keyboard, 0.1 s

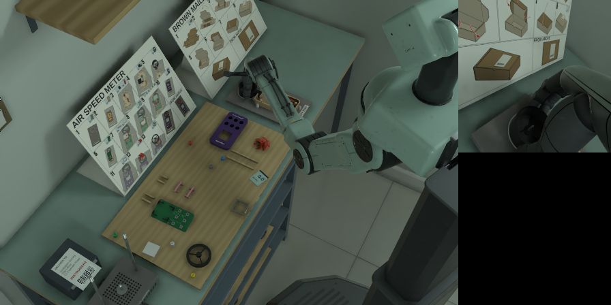R 47 1469 1347, -12 99 4, 12 -2 99, 58, tips 19 16 148, 30 93 150, 8 93 150, -13 52 67. Base. Camera 2288, -1 81 59, 100 1 0

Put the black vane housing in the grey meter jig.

> z2 thumb 1 -1 0 index 0 2 0 middle 0 2 0
